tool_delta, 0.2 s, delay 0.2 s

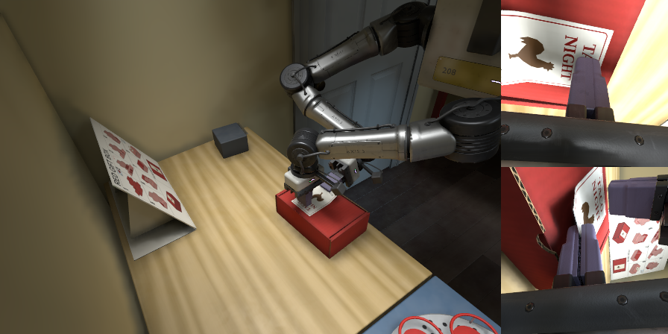R 163 604 646, -76 37 -53, -30 -93 -21, 0. L 87 593 593, 0 100 0, -82 0 -58, 0. Base. Camera 694, -6 62 78, 99 10 0

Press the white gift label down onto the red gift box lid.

R500499500500500500501 L501499517500500500500 B500500500
